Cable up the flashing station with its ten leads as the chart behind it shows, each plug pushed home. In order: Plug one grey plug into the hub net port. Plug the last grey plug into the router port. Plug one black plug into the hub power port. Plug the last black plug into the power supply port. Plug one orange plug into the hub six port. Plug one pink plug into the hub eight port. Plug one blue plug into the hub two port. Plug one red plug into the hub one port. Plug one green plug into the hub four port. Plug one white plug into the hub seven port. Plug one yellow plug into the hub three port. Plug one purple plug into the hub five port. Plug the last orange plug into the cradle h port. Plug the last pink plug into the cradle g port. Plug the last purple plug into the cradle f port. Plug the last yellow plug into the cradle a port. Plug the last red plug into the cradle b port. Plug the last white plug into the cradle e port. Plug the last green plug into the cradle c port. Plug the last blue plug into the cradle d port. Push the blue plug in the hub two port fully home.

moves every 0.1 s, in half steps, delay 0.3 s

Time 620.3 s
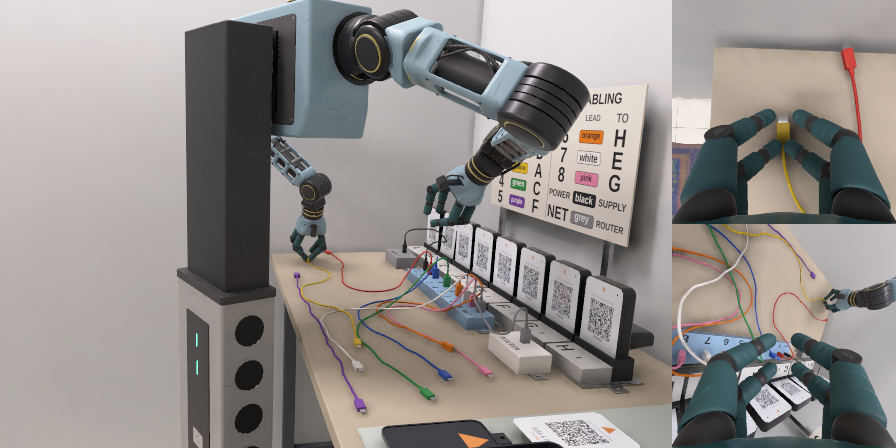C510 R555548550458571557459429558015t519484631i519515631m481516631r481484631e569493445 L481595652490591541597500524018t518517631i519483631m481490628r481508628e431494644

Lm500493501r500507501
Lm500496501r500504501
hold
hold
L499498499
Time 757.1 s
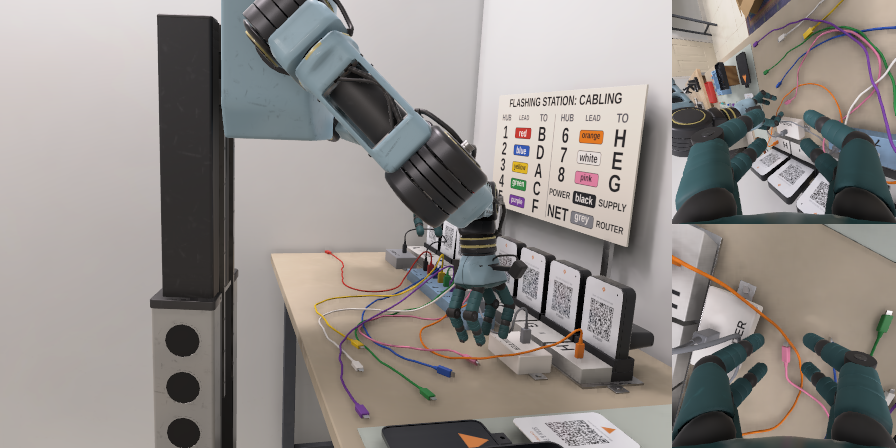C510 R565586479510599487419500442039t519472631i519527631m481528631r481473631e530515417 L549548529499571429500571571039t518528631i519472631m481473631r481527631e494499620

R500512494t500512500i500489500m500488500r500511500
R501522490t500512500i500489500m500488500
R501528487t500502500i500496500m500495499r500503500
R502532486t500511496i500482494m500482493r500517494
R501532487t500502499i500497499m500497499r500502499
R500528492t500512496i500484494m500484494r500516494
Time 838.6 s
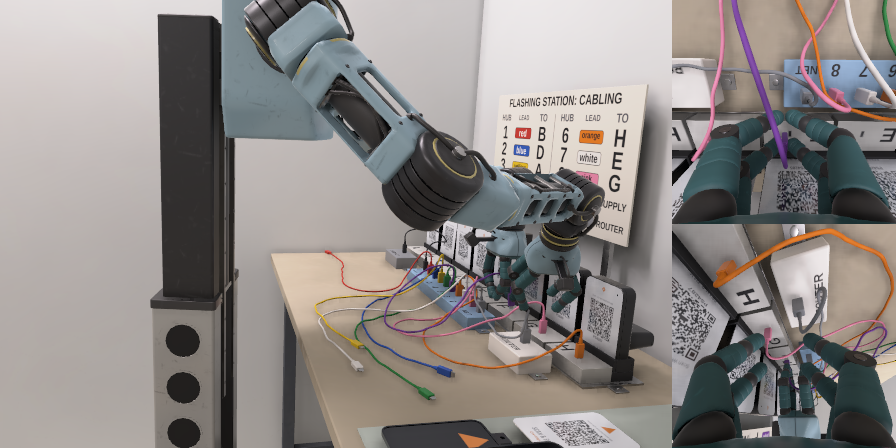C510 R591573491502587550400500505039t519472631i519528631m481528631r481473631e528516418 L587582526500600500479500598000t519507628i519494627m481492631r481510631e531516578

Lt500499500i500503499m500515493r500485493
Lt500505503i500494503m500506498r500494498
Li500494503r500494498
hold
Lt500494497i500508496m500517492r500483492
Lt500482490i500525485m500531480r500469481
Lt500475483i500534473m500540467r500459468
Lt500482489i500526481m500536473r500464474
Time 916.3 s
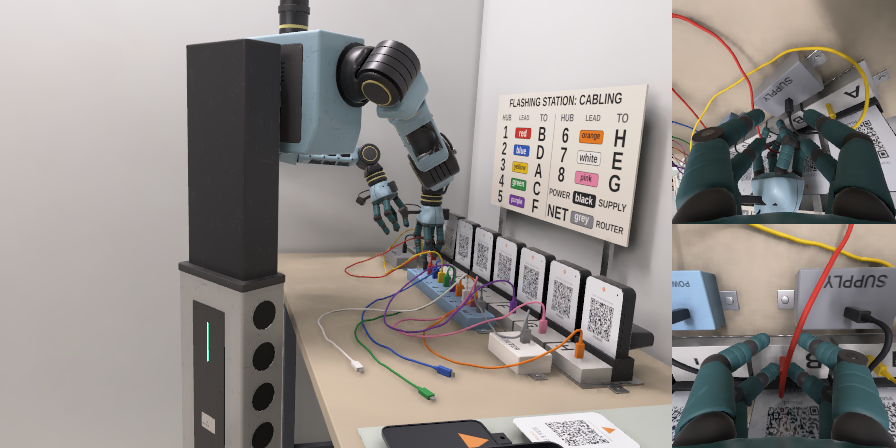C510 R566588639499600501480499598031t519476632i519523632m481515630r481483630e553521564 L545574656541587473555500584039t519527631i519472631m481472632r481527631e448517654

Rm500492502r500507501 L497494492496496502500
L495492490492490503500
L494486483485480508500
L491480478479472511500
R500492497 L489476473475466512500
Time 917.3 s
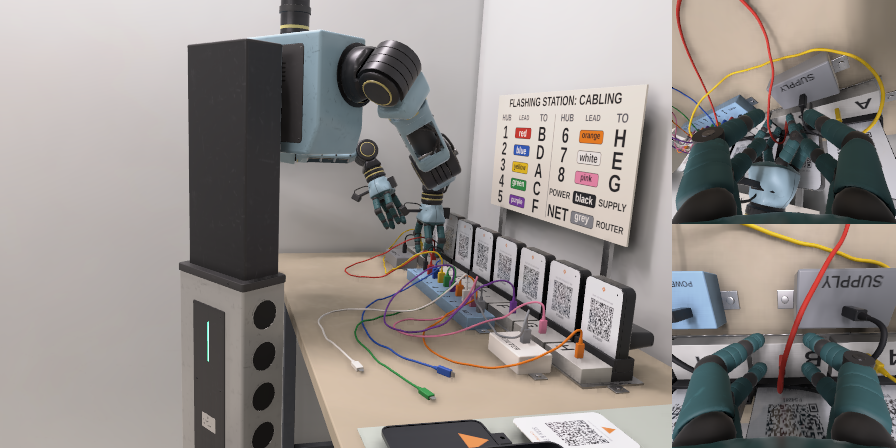C510 R566587639498600501480499598039t519472631i519527632m481528631r481472631e554521563 L543569652540586468535518592039t519527631i519472631m481472632r481527631e445517654

R481394491500498500500 L486494471471464514500
R477392487500494500500 L486492471472464512500
R478410477500484500500 L486494471471462514500
R483436465501474499500 L488494469471462514500
R490466455503462500500 L488494472471462514500
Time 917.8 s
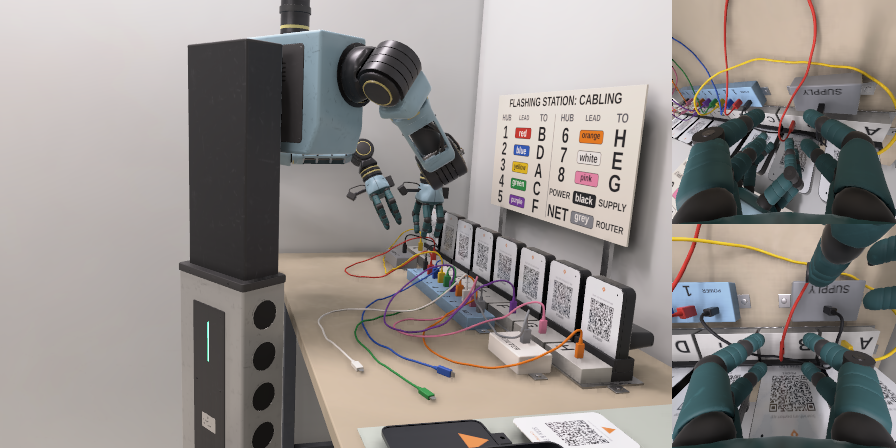C510 R563571639499600502479498598039t519472631i519527632m481528631r481472631e557521561 L540568647542582461509539592039t519527631i519472631m481472632r481527631e442519653

R495486449504454498500 L488494472472464512500
R497496448504450498500 L486494471471464511500
R498500446506448500500 L488494469471464511500
R498502446506448500500 L486494471469464512500
R498502446506448500500 L486494471471464514500
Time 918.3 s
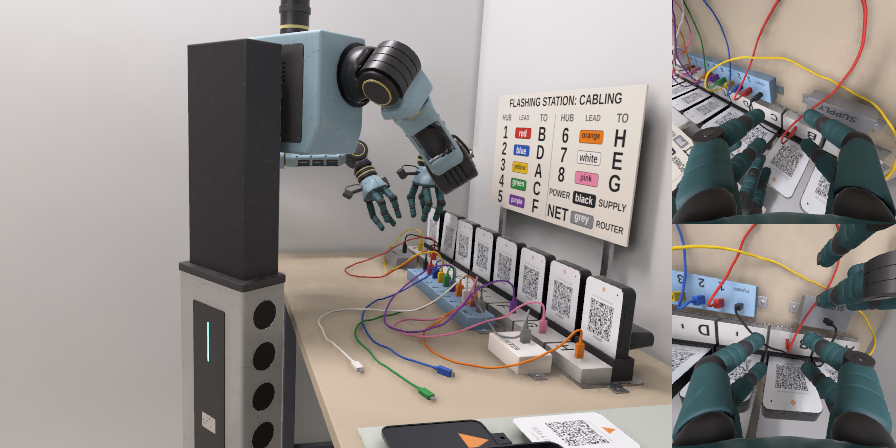C510 R561560632499600504459496591039t519472631i519527632m481528631r481472631e561522556 L538567641545578457481556581039t519527631i519472631m481472632r481527631e438521652

R498502446504448498500 L486494471471464514500
R498502446504450498500 L488494472472466512500
R498500446504450498500 L489496476476470511500e480502495
R498500446504450498500 L491496480482478508500
R497502445506448500500
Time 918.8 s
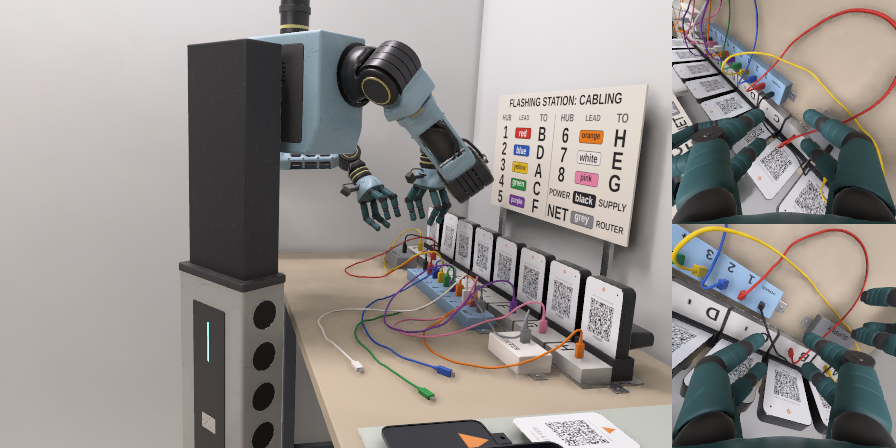C510 R560561622498600508429493570039t519472631i519527632m481528631r481472631e566525544 L535565635550573453457567560039t519527631i519472631m481472632r481527631e432523650

R498502446506448500500
R498502446506448500500 L498500496499498501500
R500500448506450497500 L499500499
R498500446506450497500
R497500448504450498500
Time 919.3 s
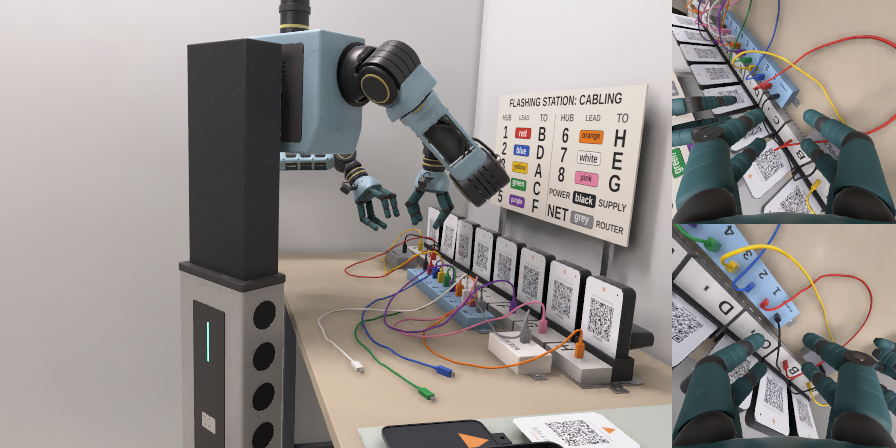C510 R560561611496599511409492541039t519472631i519527632m481528631r481472631e571525532 L534565633553571453448571548039t519527631i519472631m481472632r481527631e429524649

R497502448506448500500
R497502448506448500500
R498502446506448500500
R498500446504450498500
R498500446504450498500
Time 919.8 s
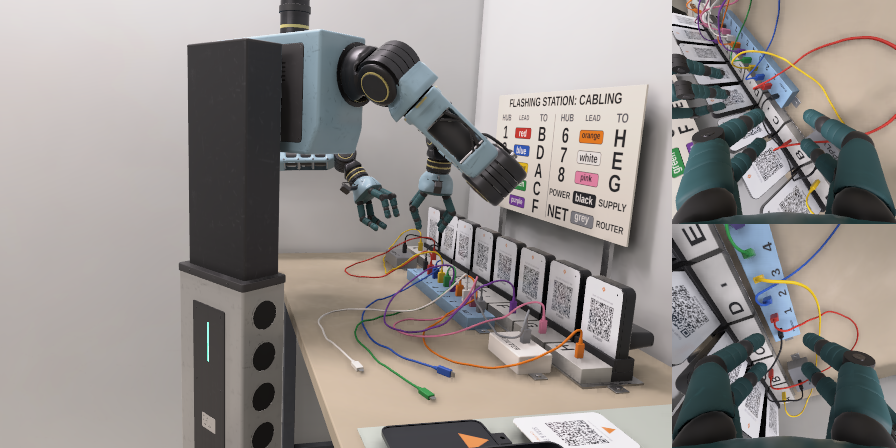C510 R560561601493599514400492506039t519472631i519527632m481528631r481472631e575522520 L534565633552571453447571547039t519527631i519472631m481472632r481527631e429524649

R498500449506450497500
R497502448507450498500
R497500448507448498500
R497500448506448500500
R497500448504448498500
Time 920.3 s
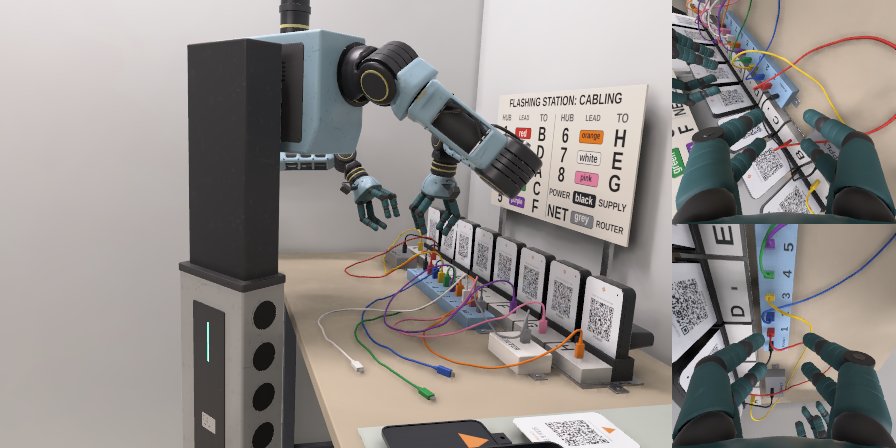C510 R559562591490598515405494471039t519472631i519527632m481528631r481472631e578518509 L534565633552571453447571547039t519527631i519472631m481472632r481527631e429524649

R498502449504450498500
R497502451504452498500
R499500458504460498500
R498500468504468498500
R498500479
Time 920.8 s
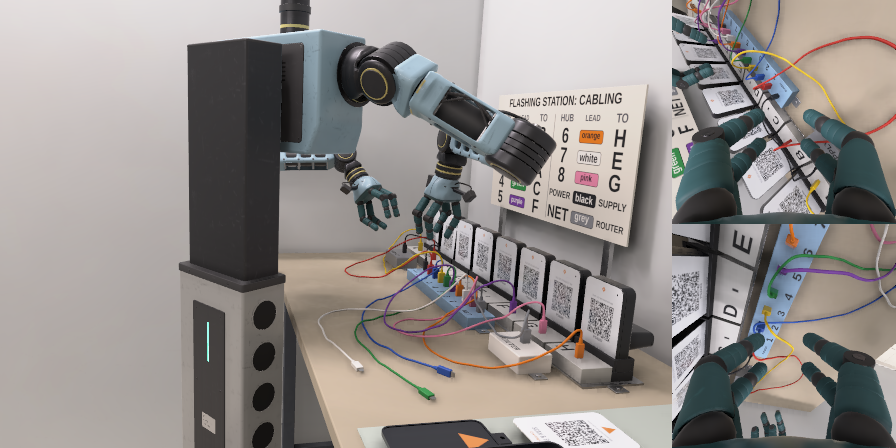C510 R559562580486598514421497439039t519472631i519527632m481528631r481472631e579510498 L534565633552571453447571547039t519527631i519472631m481472632r481527631e429524649

hold
hold
hold
hold
hold
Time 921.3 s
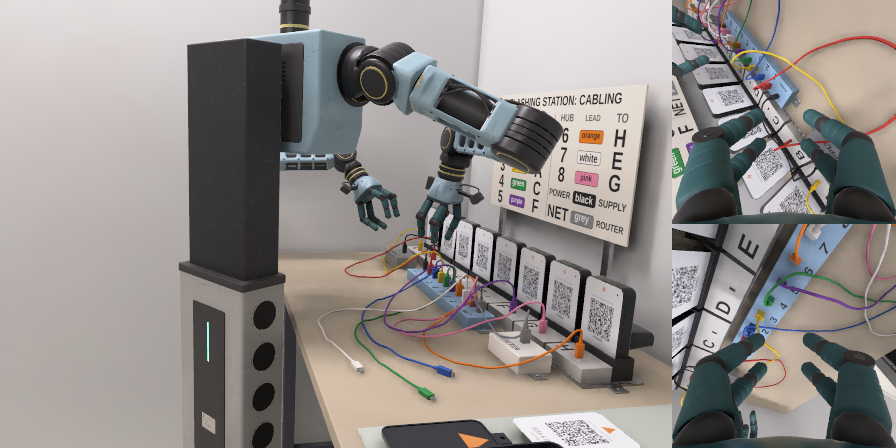C510 R559562575484598514433500426039t519472631i519527632m481528631r481472631e580505492 L534565633552571453447571547039t519527631i519472631m481472632r481527631e429524649

hold
R497500500
L497500500
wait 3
R499496499 L499498499
R499488499e500492503 L499488499e500490500
R499472499e500476503 L499472499e500474500
R497458500e500460503 L499456499e500458500
R497450500e500454503 L497450500e500450500
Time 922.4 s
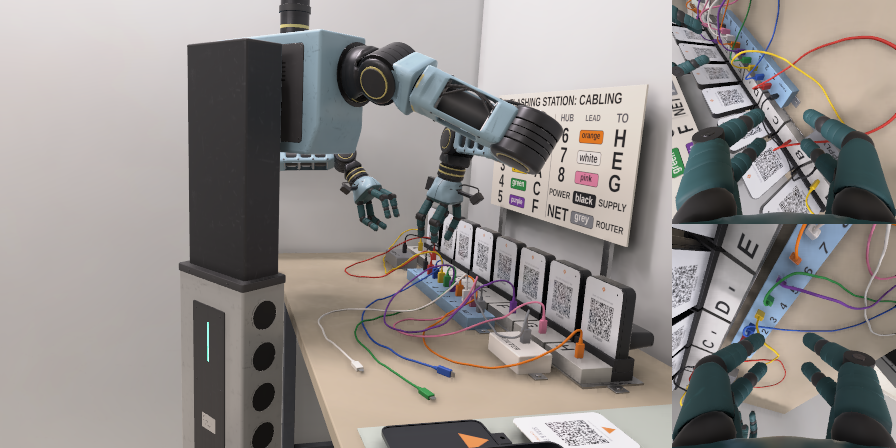C510 R559562575484598514433499426039t519472631i519527632m481528631r481472631e579505492 L534565633552571453447571547039t519527631i519472631m481472632r481527631e429524649

R497458500e500460503 L496458499e500456500
R499474499 L499474499
L499488499
hold
hold
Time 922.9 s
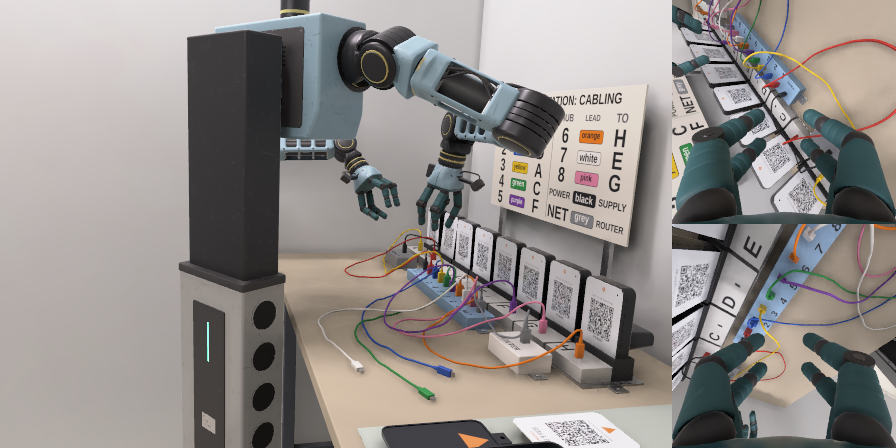C510 R559554575484598514433499426039t519472631i519527632m481528631r481472631e580498492 L534557633552571453447571547039t519527631i519472631m481472632r481527631e429517650

hold
hold
B499499496
B497495487
B493490473
B489486460
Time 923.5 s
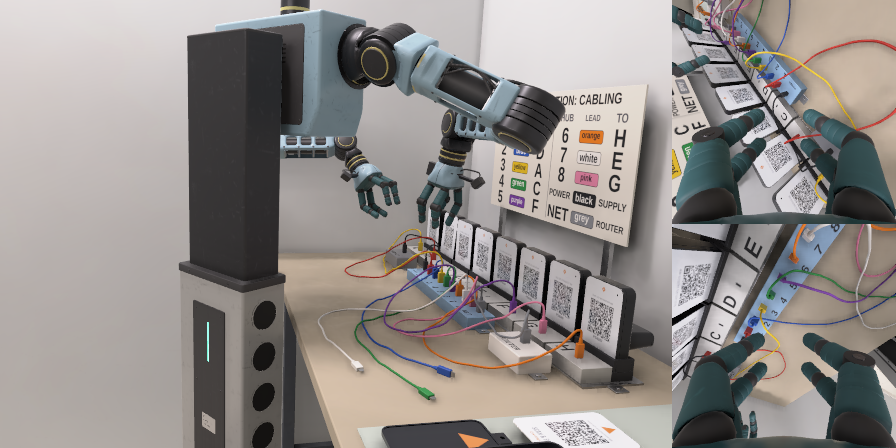C510 R559554575484598514433499426039t519472631i519527632m481528631r481472631e580497492 L534556633552571453447571547039t519527631i519472631m481472632r481527631e429515650

B486482447
B484479437
B481476429
B479475424
B479474422
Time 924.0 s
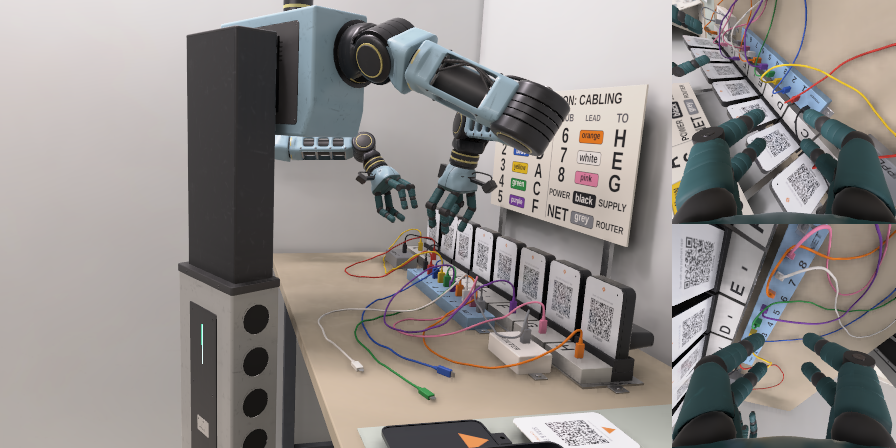C510 R563554555486598516423499436039t519472631i519527632m481528631r481472631e574496473 L546556615546571446454571554039t519527631i519472631m481472632r481527631e442515647

B479474421
R497498500 B479474423
B481476428
B483478437
B486481446
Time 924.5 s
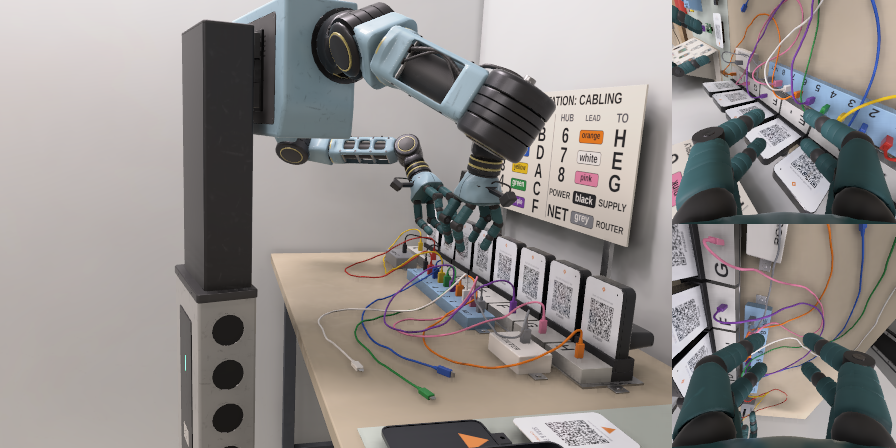C510 R563554511491598519409499459039t519472631i519527632m481528631r481472631e552496431 L564556574529571436471571564039t519527631i519472631m481472632r481527631e471515633

B489485457
B492490470
B496495485
hold
hold
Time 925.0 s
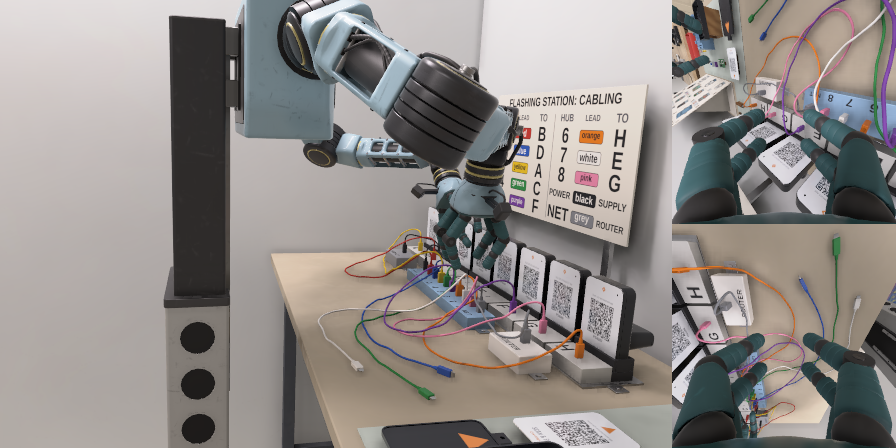C510 R556554480495598521402499478039t519472631i519527632m481528631r481472631e527497402 L569556541516571431484570569039t519527631i519472631m481472632r481527631e492515617

hold
hold
hold
hold
hold
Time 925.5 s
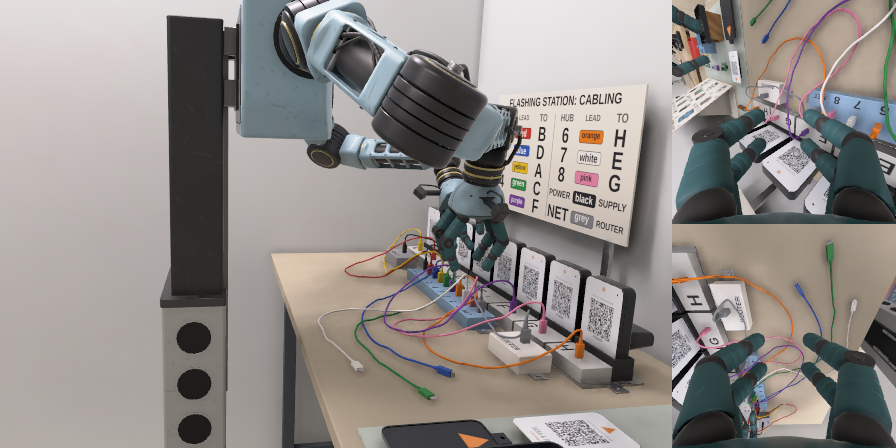C510 R556554479495598521402499480039t519472631i519527632m481528631r481472631e523497399 L569556540515571431485571569039t519527631i519472631m481472632r481527631e494515615

hold
R483508498496498499500 L482494505
R464518491491496497500 L461488510
R432536482483494495500 L428478515
R407550476477492492500 L403472522
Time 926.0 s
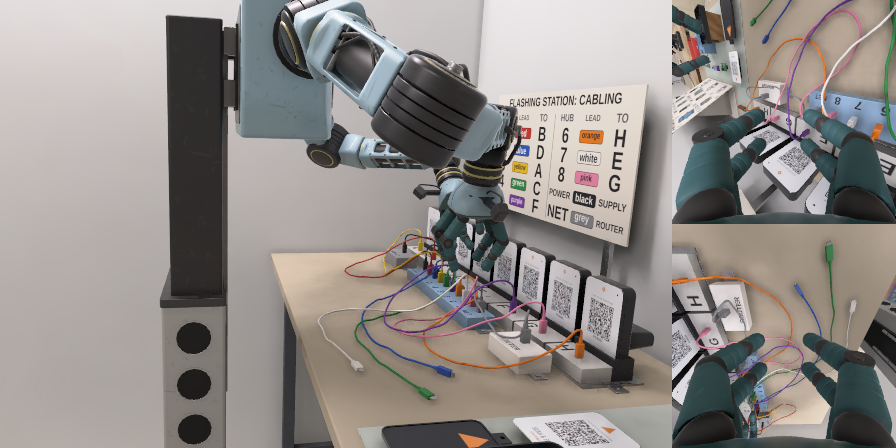C510 R555554478495598521402499480039t519472631i519527632m481528631r481472631e523497399 L569556540515571431485571569039t519527631i519472631m481472632r481527631e494515615

R390560474473490491500 L385466526
R384562471470490491500 L381464528
R382564471470488491500 L396470523
R384566471470490491500 L421476517
R390572474473490491500 L451486509
